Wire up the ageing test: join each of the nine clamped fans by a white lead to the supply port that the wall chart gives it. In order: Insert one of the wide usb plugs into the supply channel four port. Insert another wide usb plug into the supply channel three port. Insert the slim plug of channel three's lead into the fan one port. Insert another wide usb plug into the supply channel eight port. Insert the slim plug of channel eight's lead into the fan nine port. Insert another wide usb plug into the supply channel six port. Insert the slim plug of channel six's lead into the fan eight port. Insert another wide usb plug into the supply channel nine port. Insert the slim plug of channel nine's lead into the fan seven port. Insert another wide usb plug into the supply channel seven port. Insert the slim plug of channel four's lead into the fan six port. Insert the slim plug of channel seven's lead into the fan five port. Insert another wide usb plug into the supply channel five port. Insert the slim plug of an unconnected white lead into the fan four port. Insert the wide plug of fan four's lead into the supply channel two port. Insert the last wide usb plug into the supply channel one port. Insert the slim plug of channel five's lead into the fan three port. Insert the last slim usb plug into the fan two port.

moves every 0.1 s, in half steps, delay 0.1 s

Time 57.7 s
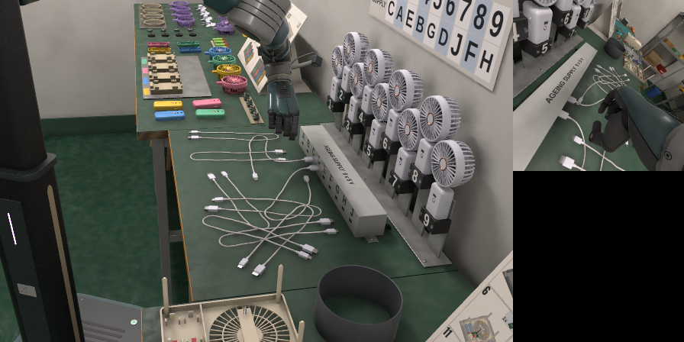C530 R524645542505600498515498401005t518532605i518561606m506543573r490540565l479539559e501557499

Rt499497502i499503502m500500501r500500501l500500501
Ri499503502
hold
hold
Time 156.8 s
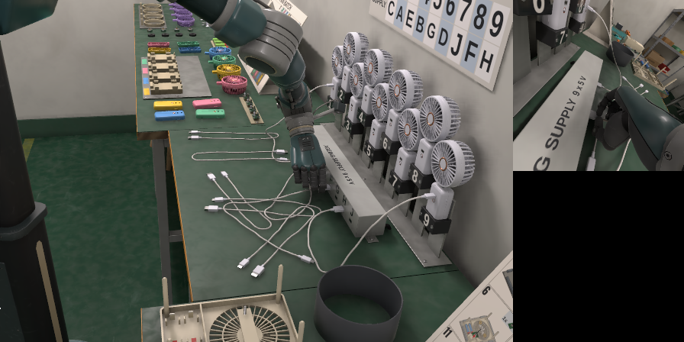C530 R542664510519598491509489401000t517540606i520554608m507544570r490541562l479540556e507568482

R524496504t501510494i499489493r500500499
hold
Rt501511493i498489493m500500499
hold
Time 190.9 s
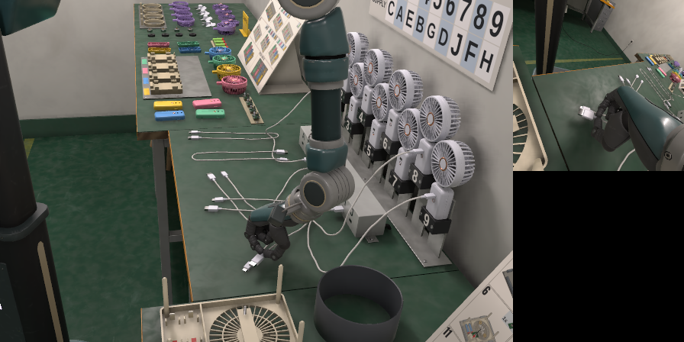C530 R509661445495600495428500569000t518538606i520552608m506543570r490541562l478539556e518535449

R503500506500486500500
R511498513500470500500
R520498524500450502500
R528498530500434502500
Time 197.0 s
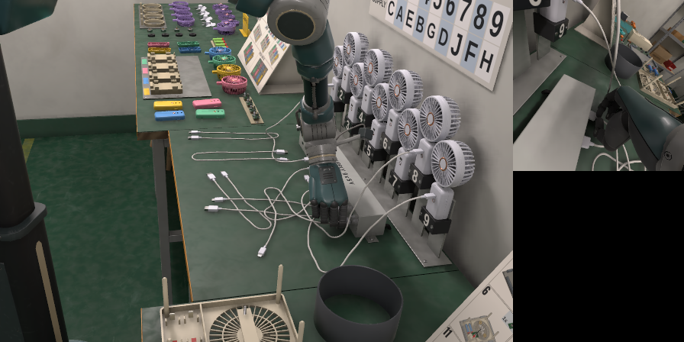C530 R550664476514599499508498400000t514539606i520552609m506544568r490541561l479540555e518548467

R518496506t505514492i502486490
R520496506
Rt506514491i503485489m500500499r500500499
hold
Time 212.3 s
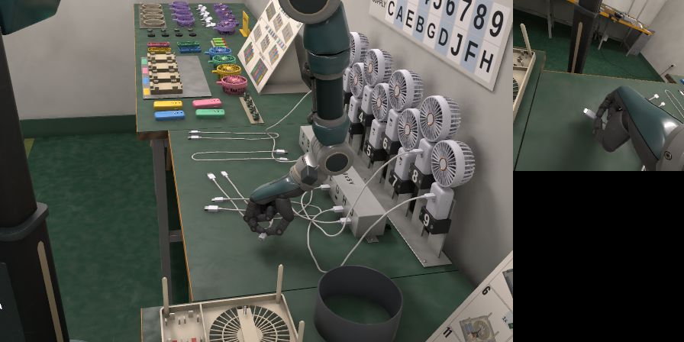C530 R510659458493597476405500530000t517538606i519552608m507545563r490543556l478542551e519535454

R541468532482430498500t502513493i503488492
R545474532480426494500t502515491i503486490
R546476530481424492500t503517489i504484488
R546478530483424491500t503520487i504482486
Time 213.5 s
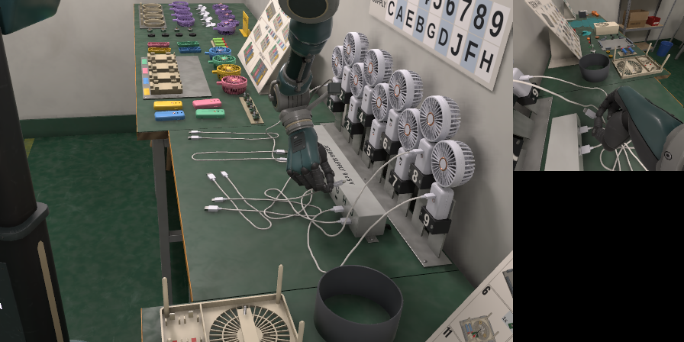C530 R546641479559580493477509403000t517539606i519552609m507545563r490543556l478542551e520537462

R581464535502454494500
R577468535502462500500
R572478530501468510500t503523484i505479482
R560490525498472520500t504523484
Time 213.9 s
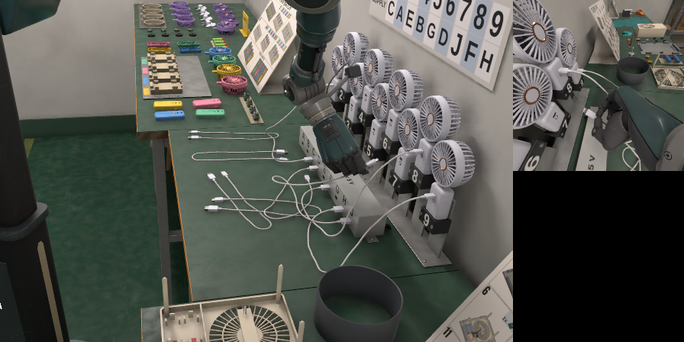C530 R563634487559579514510510401000t517539607i519552609m507545563r490543556l478542551e521532458

R537504513498484528500t504521486i505480484m500501499
R514514505495494530500l500500499
R500512502496498520500t503516489i504484488m500501498r500501499l500501499
Rt502512492i503488491m500500499
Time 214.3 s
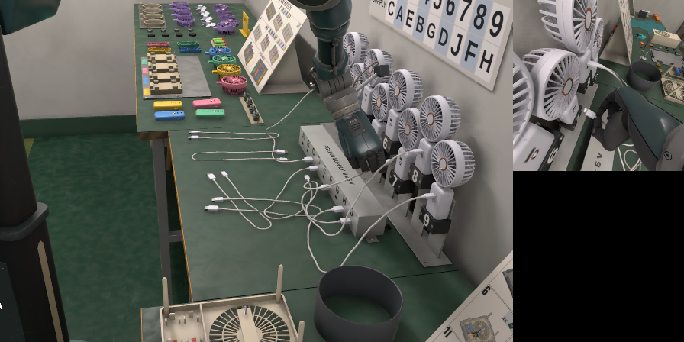C530 R570636490541589517518510402000t517539607i519552609m507546562r490543556l478542551e521531457

hold
Rt502512493m500499501l501499500
hold
hold
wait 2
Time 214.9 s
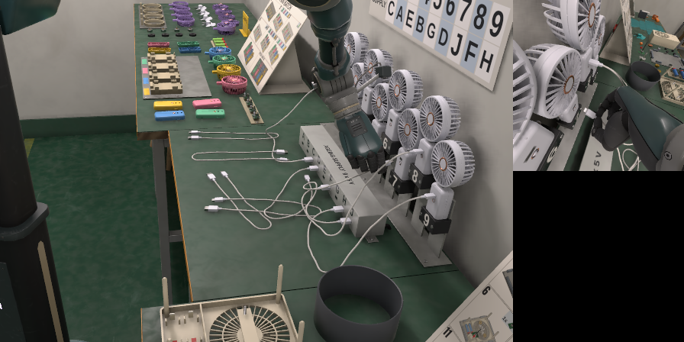C530 R570636490540590517518510402000t517539607i519552609m507545562r490544555l478542550e521531458

hold
hold
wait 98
R500500500504498502500
R504500500506498504500t501511494i502489493r500500501
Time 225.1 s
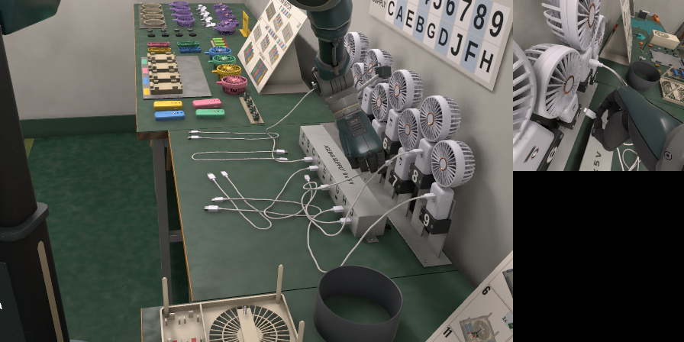C530 R570637490540590517518511402000t518538607i519552609m507545562r490544555l478542550e521531458

R510500501507498507500t501510494i502490493
R512498503507498507500t501509495i502491494
R510498503
R506498502502498500500t501508496
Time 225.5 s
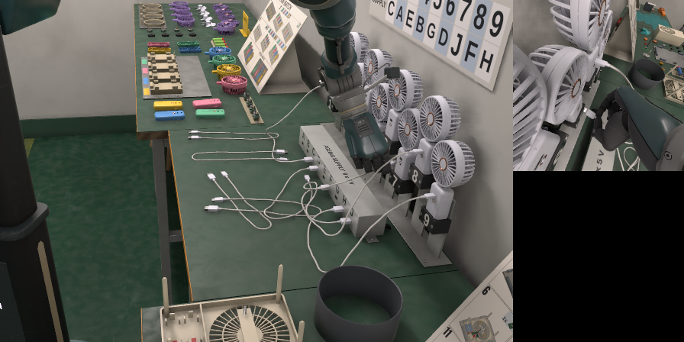C530 R572637491536591522519516403000t517538607i519552609m507545562r490543556l478542550e521530457

R502498500i502492495
R502498498
R502498500t501507496
R502498500
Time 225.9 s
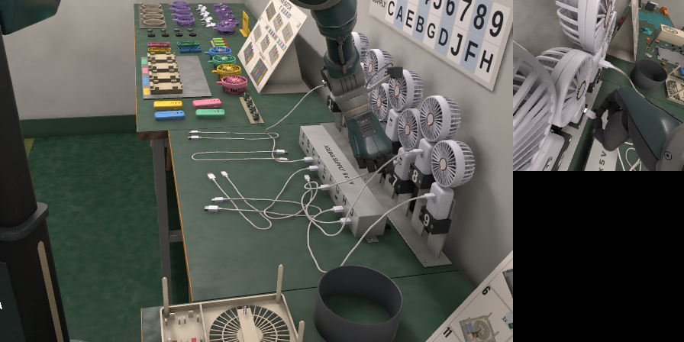C530 R574637491536591523519517403000t517538607i519552609m507545562r490543556l478542550e521530457

R502498500
R502498500
R502498500
R504496500
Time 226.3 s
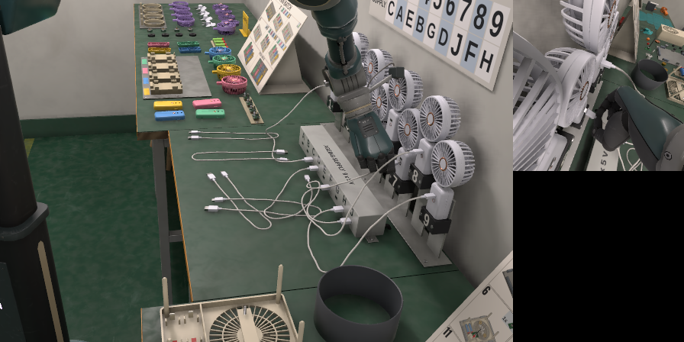C530 R574637492536591523520517403000t517538607i519552609m507545562r490543556l478542550e521531458

R504494500t501508495
R502492500t502510495i502490494
R500490500t502508495i502491494
R500488498t502509495
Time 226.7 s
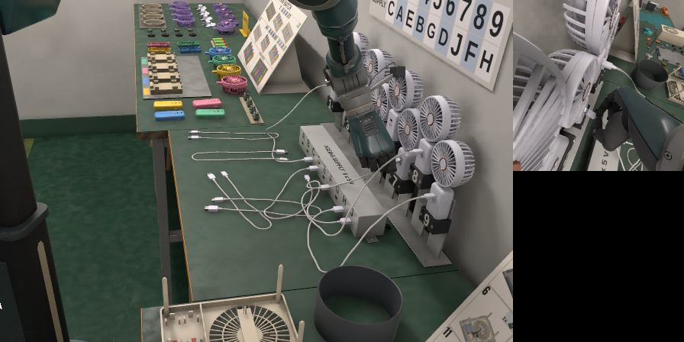C530 R575637492535591523519517403000t517538607i519552609m507545562r490543556l478542550e521531458

R502486498t502511494i502489493
R502488498t502512493i503488492
R504488498t503513492i503487490
R504488498t503514492i503486490
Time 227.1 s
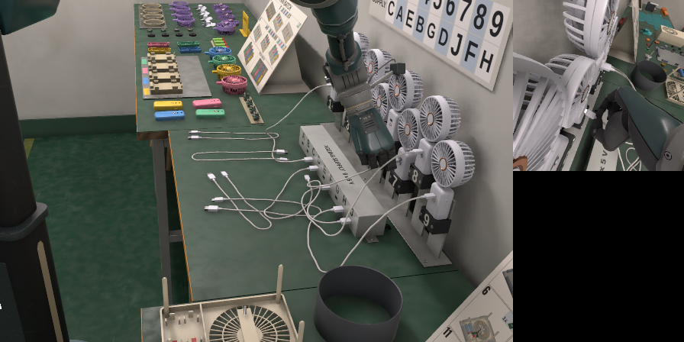C530 R575635492535591523520517403000t516539607i519552609m507545562r490543556l478542550e521530457

R504488498
R504486496
R504486496
R502488498
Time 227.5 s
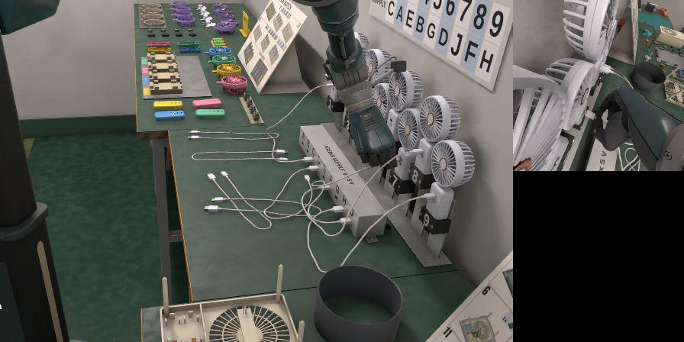C530 R575633491535591523519517403000t516539607i519552610m507545562r490543556l478542550e521529456

hold
R502494500
hold
hold
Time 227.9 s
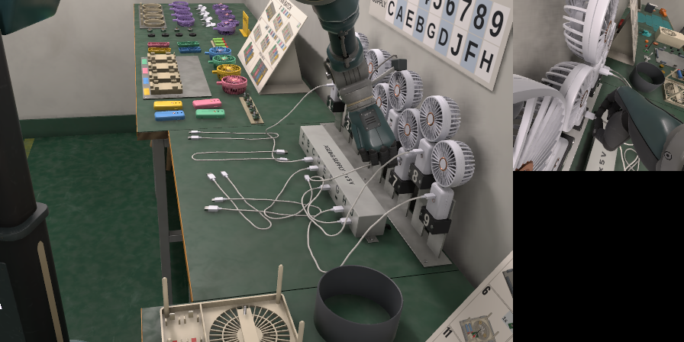C530 R575633491535591523519517403000t516539607i519552610m507545562r490543556l478542550e521528455

hold
hold
hold
R508496503t504516490i504483487m500500501l500500501
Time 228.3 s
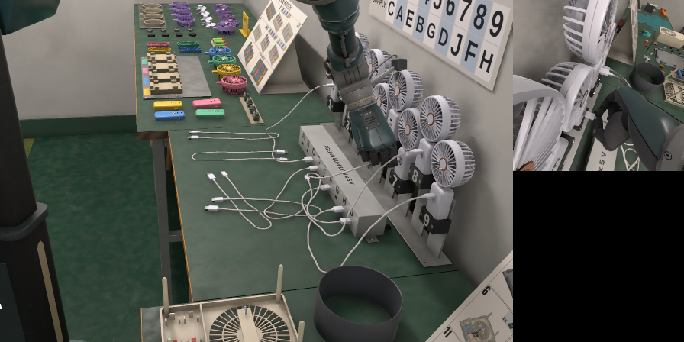C530 R575632491535591523519517403000t516539607i519552610m507545562r490543556l478542550e521528455

R512496505t505523483i506478480
R515494507t505524482i506477479
R519494510t506524482
R519496512i506476478
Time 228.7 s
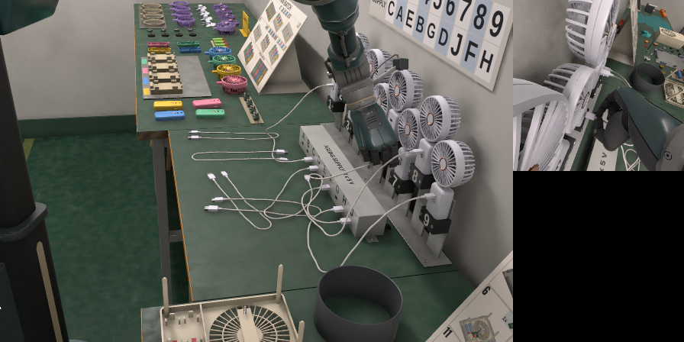C530 R576632491535591523519517403000t515539607i519553610m507545563r490544556l478542551e521529456

R515496509
R517498509
R517500509
hold
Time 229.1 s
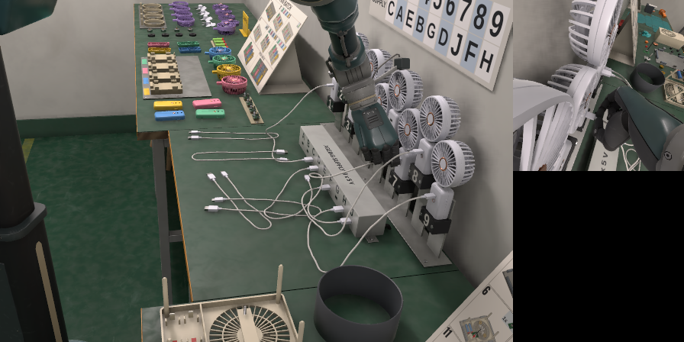C530 R576632491535591522519516403000t515539607i519553610m507545563r490544556l478542551e521529457

hold
R517498511
hold
R517498509
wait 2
R507498509t506521484i506479481r500499500
R498496506t504510492i503491490m500498503r500499502l501499503
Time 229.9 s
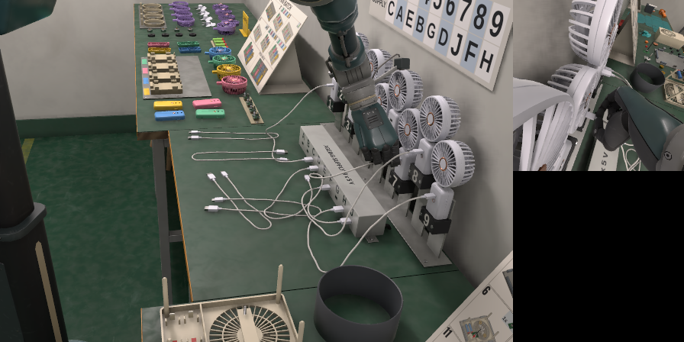C530 R576632491535591522519516403000t515539607i519553610m507545563r490544556l478542551e521530457

R496498506t503496498i500506496m500500506r500499505l501497505
Rt502489501i499512498m500499507r500498508l500499504
Rt501486503i498512500r500499504l500499502
R496492500500500500500t500491502i498510502m500500502r500500502l501500502
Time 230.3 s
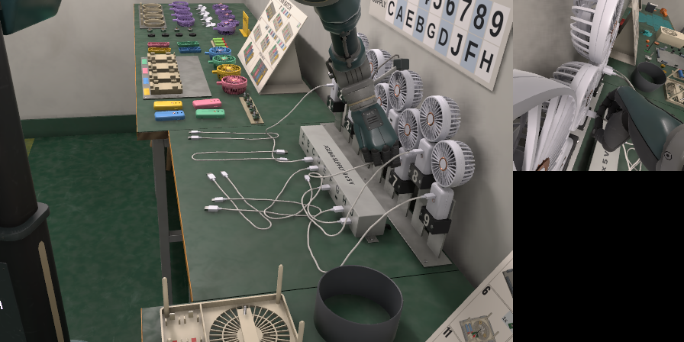C530 R576633493536591523519517403000t517536605i518559606m507544569r490542562l478539555e521529456

R492486497t500498500i499504501m500500504r500500502l501500502
R484476495t500501499i500499500r500499503
R459470490502496502500r500499501l500500502
R431472486506490504500i500498500r500499501
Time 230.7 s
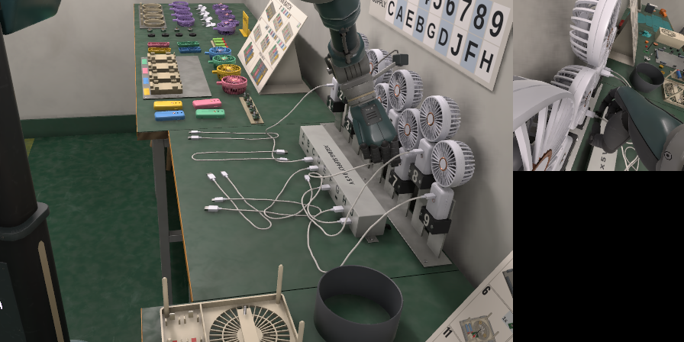C530 R575630492535591523519517403013t517528607i517567608m507543574r490541565l479539558e521527454

R411482478513478507500e485454439
R400494475521464510500t500502500i500497500e478450428
R394500475529452514500t500502499i500497499
R396502477531448517500t501510496i502491496m500500498r500501498l500500499
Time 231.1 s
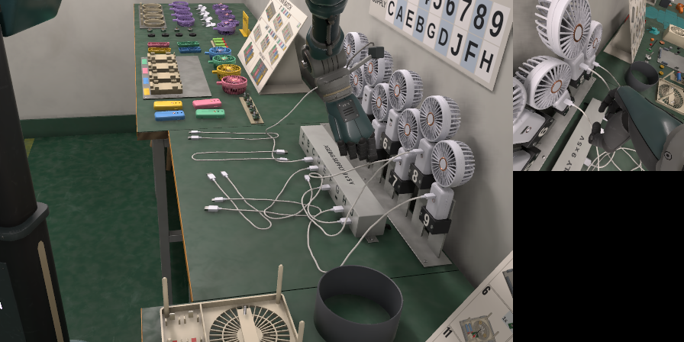C530 R557626489527589536533527410011t517529606i517565608m507543574r490540566l478539559e517517442

R415504481525456516500t500502500i500499500m499500500r500501500l500500501
R441502489517468513500t500506498i501494498m500500499r500500499l501500499
R468502495509482509500t499497502i499503502m500500501r500500501l501500501
hold
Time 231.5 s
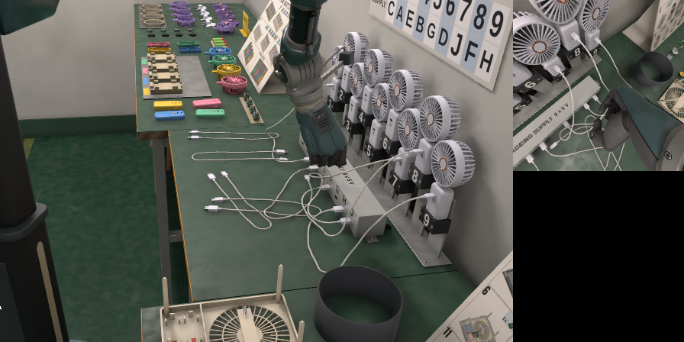C530 R538626486502582557555546430002t518535605i518560606m506543573r490541565l479539559e512508432

Rt500496502l500500501
hold
hold
hold
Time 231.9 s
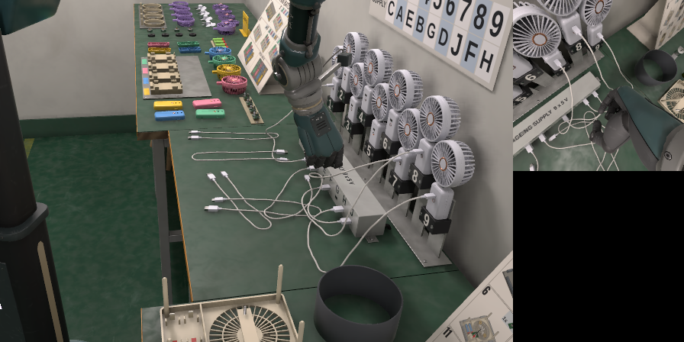C530 R537626486499582558556548433006t518532606i518562608m506543574r490541566l479539560e512507431

R498498502
R493500507502500502500
R487502515503504506500
R482504525507508511500
R473506536511512515500e512506525
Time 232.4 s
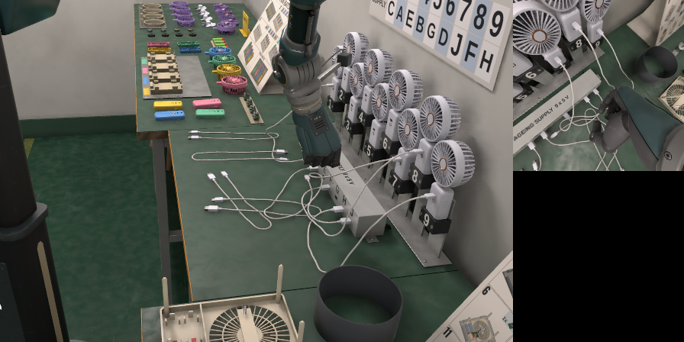C530 R536627488498580559553551432006t518532606i518562608m506543574r490541566l479539560e512508432

R464508547512516519500e515504531
R455510556516520523500e517508536
R444510566518524530500e517516538
R434512571519528536500e517518538
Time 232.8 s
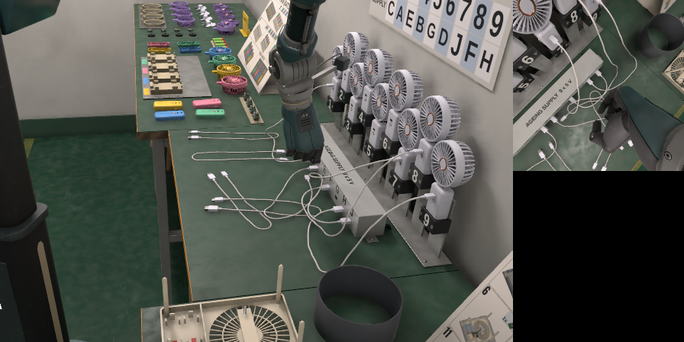C530 R528628499494573568535565433006t518532607i518562608m506543574r490541566l479539560e515509437

R425512576521534540500e517524540
R417510581520540544500e517530542
R409510583520544550500e513540537
R403508584520550554500e511546533
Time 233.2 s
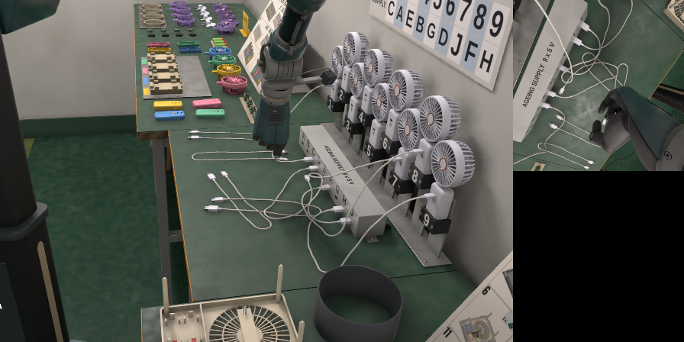C530 R512630517494560580495580440006t518532607i518562608m506543574r490541566l479539560e518514445

R401504582517556560500e508550529
R403498580515560563500
R410498573513566565500
R420496568508572567500
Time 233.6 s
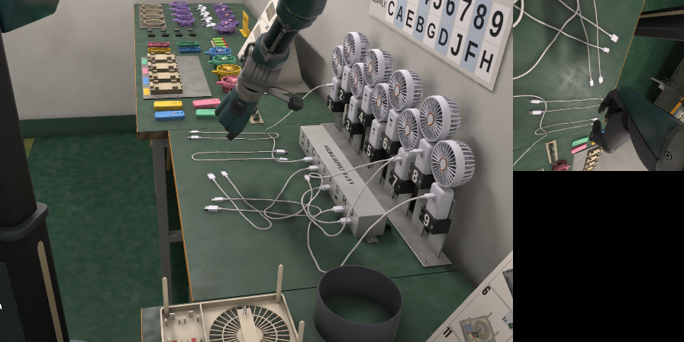C530 R493630534505549587438570464006t518532607i518562608m506543574r490541566l479539560e520524452

R433494561504576569500
R446496550500580570500e489568493
R463498539496582572500e478578470
R478506528491594578500e472582455
